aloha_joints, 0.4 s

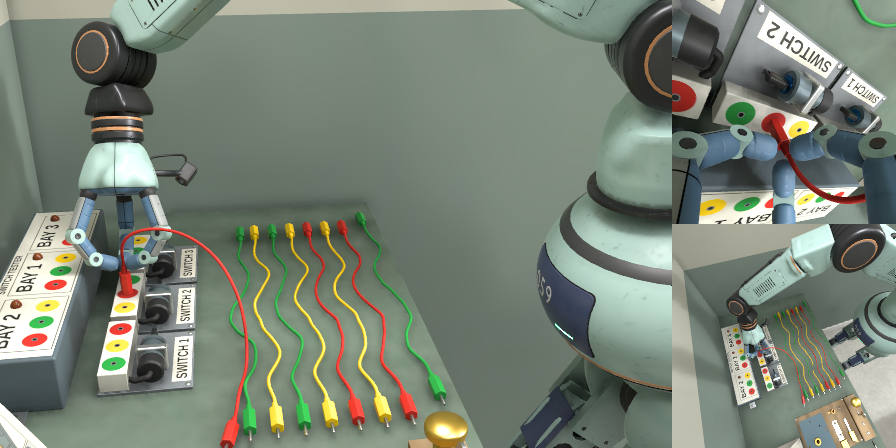R joints 16 50 73 31 59 -125, 580 -65 58, 2 42 -91, -2 91 42, 12, tips 0 -15 132, 12 6 132, -12 7 132. Torso joints 272. Base. Camera 455 749 483, -14 -90 -42, -99 15 0
[0.277, 0.881, 1.265, 0.545, 1.035, -2.184, 0.09, 0.000, -0.015, 0.132, 0.012, 0.006, 0.132, -0.012, 0.007, 0.132, 0.272, 0.000, 0.000, 0.000]

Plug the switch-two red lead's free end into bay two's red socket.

[0.318, 0.811, 1.238, 0.514, 1.137, -2.163, 0.12, 0.000, -0.017, 0.133, 0.015, 0.009, 0.133, -0.015, 0.009, 0.132, 0.273, 0.000, 0.000, 0.000]
